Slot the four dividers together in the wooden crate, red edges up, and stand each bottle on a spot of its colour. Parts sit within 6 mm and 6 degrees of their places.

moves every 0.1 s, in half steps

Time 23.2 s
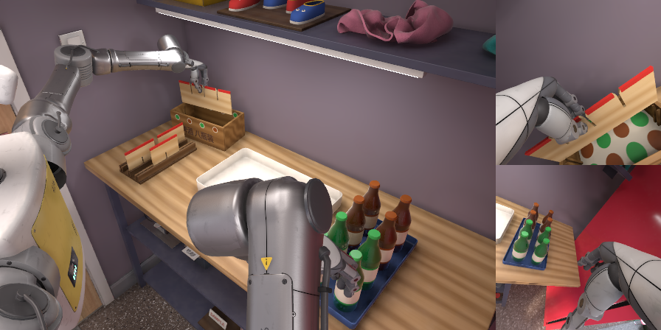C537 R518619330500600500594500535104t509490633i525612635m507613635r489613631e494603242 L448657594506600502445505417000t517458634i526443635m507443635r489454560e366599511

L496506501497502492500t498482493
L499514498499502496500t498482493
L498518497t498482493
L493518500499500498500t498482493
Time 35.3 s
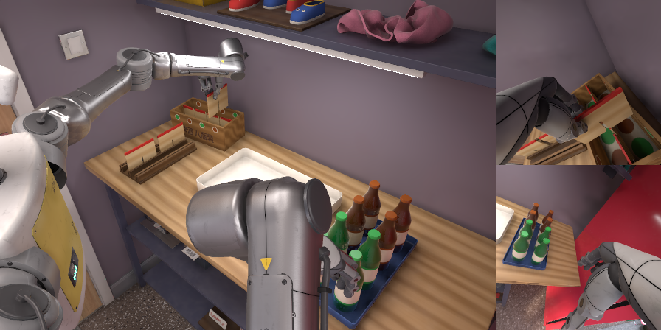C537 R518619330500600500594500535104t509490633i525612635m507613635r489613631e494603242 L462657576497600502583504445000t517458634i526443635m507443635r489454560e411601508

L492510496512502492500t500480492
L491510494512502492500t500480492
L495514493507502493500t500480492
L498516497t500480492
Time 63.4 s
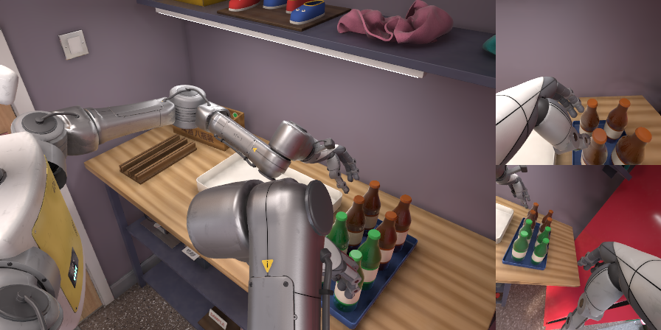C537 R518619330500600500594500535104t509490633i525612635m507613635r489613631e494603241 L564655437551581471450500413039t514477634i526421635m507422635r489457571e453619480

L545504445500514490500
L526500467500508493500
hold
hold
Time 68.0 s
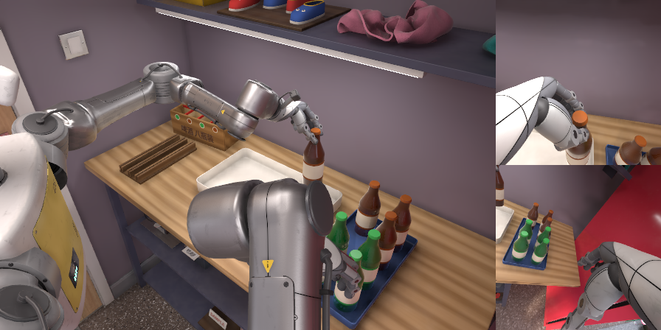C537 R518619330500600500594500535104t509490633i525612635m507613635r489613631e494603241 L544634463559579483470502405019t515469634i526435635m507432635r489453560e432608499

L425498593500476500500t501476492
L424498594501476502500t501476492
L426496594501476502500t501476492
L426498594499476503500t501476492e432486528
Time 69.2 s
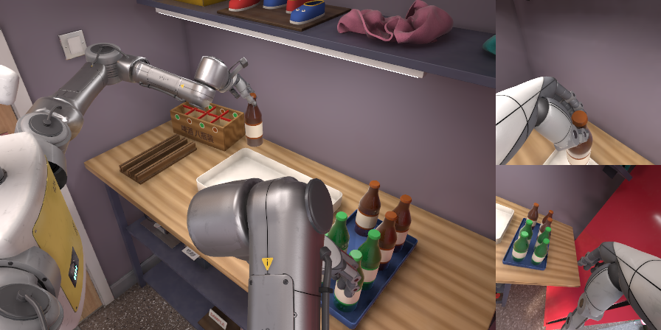C537 R518619330500600500594500535104t509490633i525612635m507613635r489613631e494603241 L499635524559580514521501402019t515469634i526435635m507432635r489453560e388597512

Lt500476492
L498494497t500475492
Lt500475492
Lt500475492
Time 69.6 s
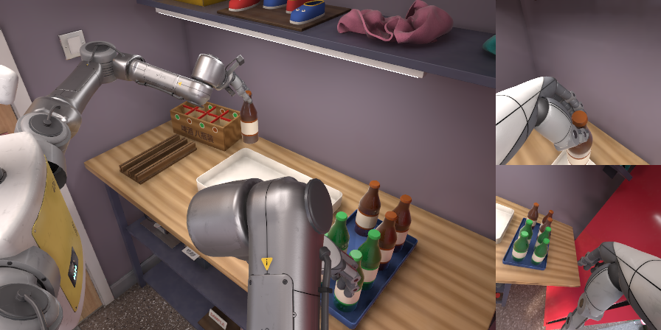C537 R519619330500600500594500535104t509490633i525612635m507613635r489613631e494603242 L497635527558580515524501403019t515469634i526435635m507432635r489453560e386597512

Lt500475492
L497494495t500475492
L498494494t500475492
L498494494t500475492
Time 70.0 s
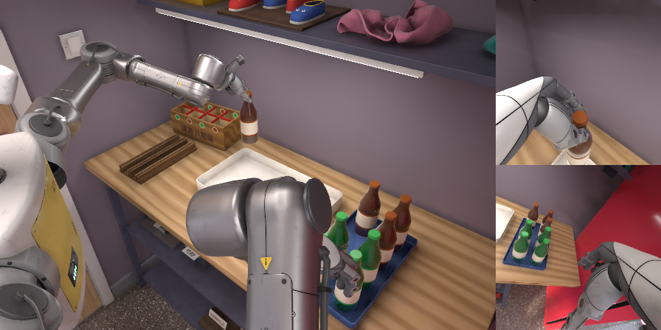C537 R518619330500600500594500535104t509490633i525612635m507613635r489613631e494603242 L496635526558580515524501403019t515469634i526435635m507432635r489453560e386597512

Lt500475491
Lt500475491i498509497
Lt500475491
L482494517501494502500t500476492
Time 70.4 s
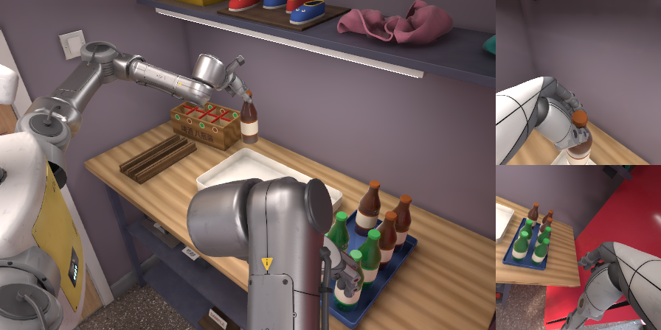C537 R518619330500600500594500535104t509490633i525612635m507613635r489613631e494603242 L496635526558580515524501403019t515468634i526435635m507431635r489453560e386597512

L457496551501486502500t499476492
L436496580503480501500t499476491
L425494593502478499500t499476491
L424492591500476500500t499476491
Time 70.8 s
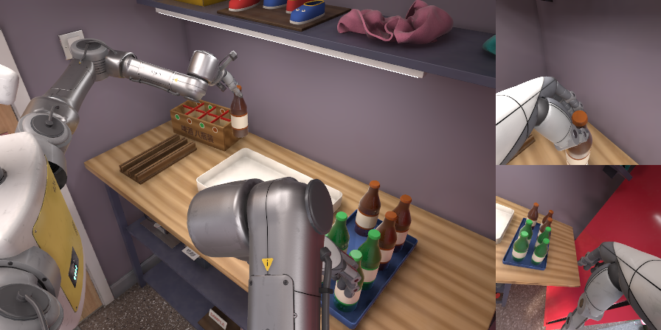C537 R518619330500600500594500535104t509490633i525612635m507613635r489613631e494603241 L486635541556580523535502406019t515468634i526435635m506431635r489453560e378594512

L427494589501476502500t499476492e468482495
L429496587501476502500t499476492e472482495
L432494588500476500500t499476492e475486495
L430492589500476500500t499476492e481492496
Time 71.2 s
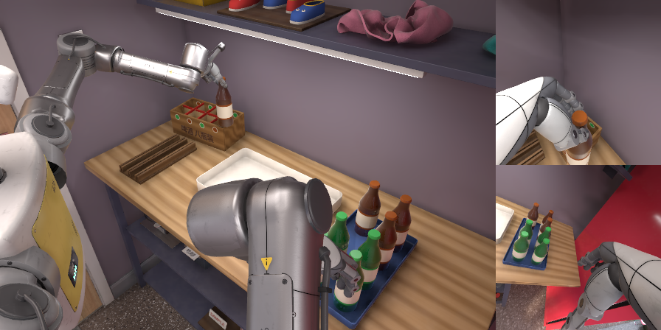C537 R518619330500600500594500535104t509490633i525612635m507613635r489613631e494603242 L473635558551580530549502413019t515469634i526435635m506432635r489453560e370590510

L429492590501476502500t499476492e486494497
L427494589501476502500t499476492e492498498
L430494589503476501500t499476492e497502499
L432494588503476501500t499476492e504508502
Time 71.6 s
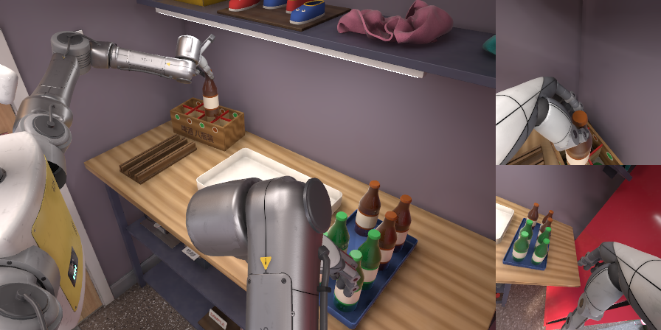C537 R518619331500600500594500535104t509490633i525612635m507613635r489613631e494603242 L457635580544581539564502423019t515469634i526435635m506432635r489453560e367589510

L432494588501476502500t499476492e509510503
L433498587500476500500t499476492e515512504
L434498584502478499500t498476492
L440498575503480501500t498476492
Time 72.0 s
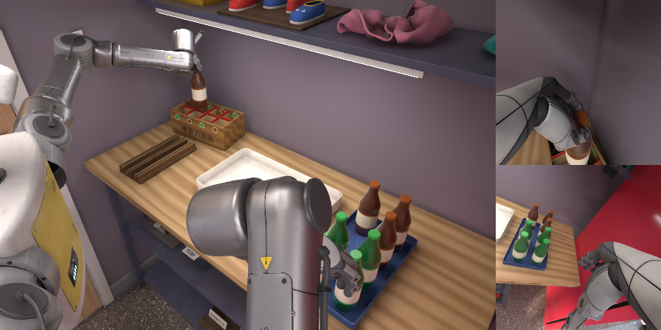C537 R518619331500600500594500535104t509490633i525612635m507613635r489613631e494603241 L443636599537581545576502435019t515469634i526435635m506432635r489453560e369591510

L450500561501482502500t498476492
L461500546501486502500t498476492
L474498533503490501500t498476492
L484496519503494501500t498476492
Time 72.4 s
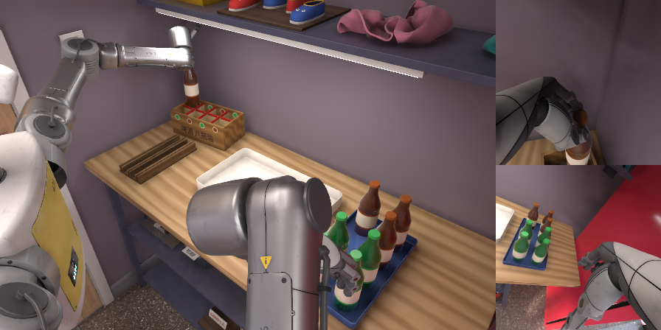C537 R518619331500600500594500535104t509490633i525612635m507613635r489613631e494603241 L435637611532581549582503443019t515469634i526435635m506432635r489453560e372594511

L492494506t498476492
L496492498500498500500t498476492
L498492494t498476492
Lt498476492
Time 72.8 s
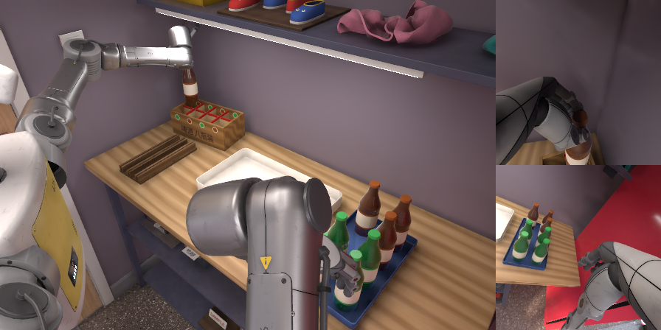C537 R518619331500600500594500535104t509490633i525612635m507613635r489613631e494603241 L434637612531581550583503444019t515469634i526435635m506432635r489453560e373595511

Lt498476492
Lt498476492
Lt498476492
Lt497476492
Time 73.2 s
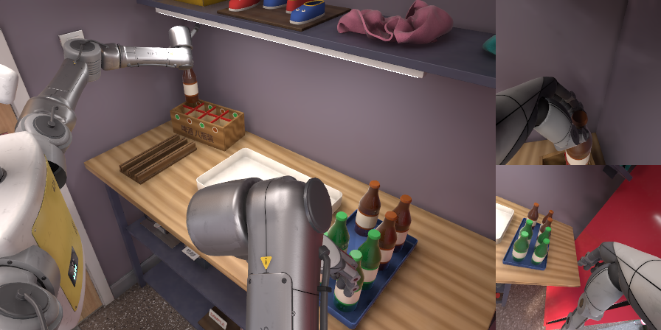C537 R518619331500600500594500535104t509490633i525612635m507613635r489613631e494603241 L434637612531581550583503444019t515469634i526435635m506432635r489453560e373595511

Lt497476492
Lt497476492
L498492494t497476491
Lt497476491
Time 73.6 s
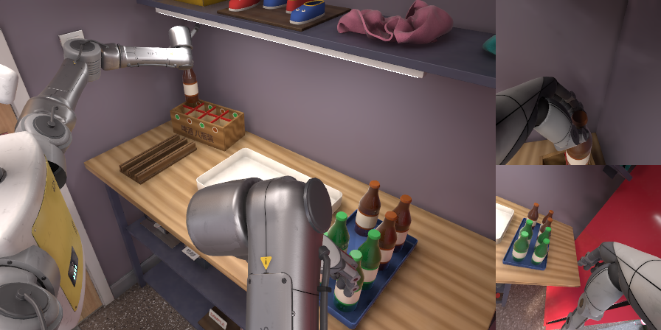C537 R518619331500600500594500535104t509490633i525612635m507613635r489613631e494603241 L434637612531581550583503444019t515469634i526435635m506432635r489453560e373595511

Lt497476492
Lt497476492
L499494496t497476492
Lt497476492
